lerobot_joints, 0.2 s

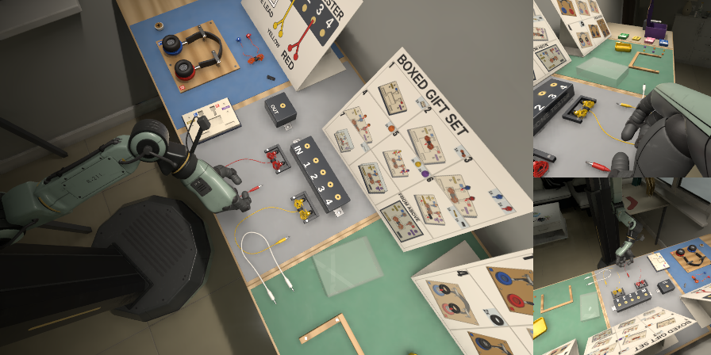R joints 20 -8 109 -39 -76 102, 457 -272 854, 46 -18 -87, -36 -93 0, 9, tips 22 36 128, 24 76 130, 8 53 89, -14 48 80. Torso joints 712. Camera 367 -433 1532, 22 19 -96, 67 -75 0
{"j1.pos": 20.3, "j2.pos": -8.4, "j3.pos": 109.2, "j4.pos": -38.7, "j5.pos": -75.7, "j6.pos": 102.4, "grip.pos": 8, "thumb_x.pos": 22.1, "thumb_y.pos": 36.4, "thumb_z.pos": 128.5, "index_x.pos": 23.6, "index_y.pos": 76.2, "index_z.pos": 130.4, "middle_x.pos": 7.7, "middle_y.pos": 52.5, "middle_z.pos": 89.5, "ring_x.pos": -13.5, "ring_y.pos": 48.2, "ring_z.pos": 79.6, "t1.pos": 712.2}

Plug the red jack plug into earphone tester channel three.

{"j1.pos": 20.3, "j2.pos": -8.4, "j3.pos": 110.0, "j4.pos": -38.5, "j5.pos": -76.3, "j6.pos": 101.8, "grip.pos": 8, "thumb_x.pos": 22.1, "thumb_y.pos": 36.6, "thumb_z.pos": 128.4, "index_x.pos": 23.6, "index_y.pos": 76.3, "index_z.pos": 130.4, "middle_x.pos": 7.7, "middle_y.pos": 52.6, "middle_z.pos": 89.5, "ring_x.pos": -13.6, "ring_y.pos": 48.2, "ring_z.pos": 79.5, "t1.pos": 685.1}
